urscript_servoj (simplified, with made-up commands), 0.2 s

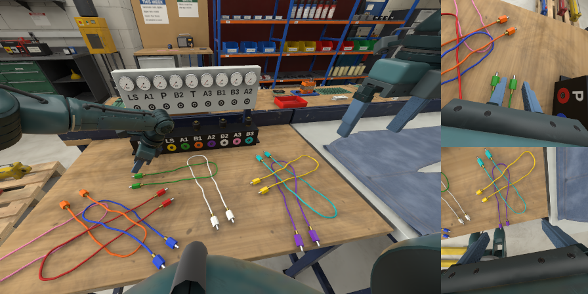R joints -3 115 31 113 -56 102 -145, 324 -355 296, 0 0 -100, 0 -100 0, 110. L joints 106 16 -128 77 93 -94 148, 525 234 66, -4 61 -79, 100 7 0, 32. Torso joints 337. Base. Camera 114 -12 456, 77 -11 -63, -15 -99 0
right: servoj([-0.0598, 1.9991, 0.5374, 1.9789, -0.9800, 1.7872, -2.5352])
right: rq_move(0)
left: servoj([1.8424, 0.2874, -2.2294, 1.3459, 1.6248, -1.6399, 2.5872])
left: rq_move(180)
set_torso([0.337])
set_base([0.000, 0.000, 0.0000])

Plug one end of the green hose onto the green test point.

right: servoj([-0.0607, 1.9989, 0.5368, 1.9795, -0.9804, 1.7867, -2.5349])
left: servoj([1.8218, 0.2802, -2.2315, 1.3334, 1.6162, -1.6341, 2.5963])
